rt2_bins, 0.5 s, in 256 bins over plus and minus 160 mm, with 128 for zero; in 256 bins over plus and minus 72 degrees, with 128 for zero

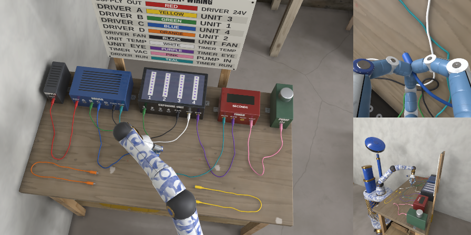R 503 242 81, 4 -36 -93, -13 92 -36, 2, tips 0 -9 130, 9 2 134, -8 2 133. Base. Camera 45 97 1478, 41 4 -91, 12 -99 0

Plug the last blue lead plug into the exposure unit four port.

0 177 113 134 137 129 188 255 128 128 128 128 128 128 128 128 128 128 128 128
